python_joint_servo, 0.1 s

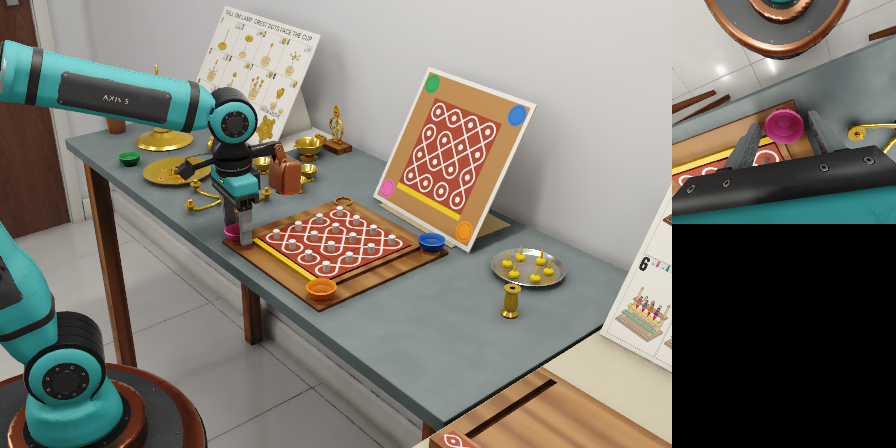R joints 12 -23 132 0 72 -11, 395 -67 31, 0 0 -100, 0 100 0, 66. Camera -83 -1249 703, 45 76 -46, 86 -51 0
arm.servo_j([0.201, -0.409, 2.299, 0.002, 1.251, -0.200])
arm.gripper.move(0.066)

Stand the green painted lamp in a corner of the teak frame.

arm.servo_j([0.199, -0.413, 2.287, 0.002, 1.268, -0.199])
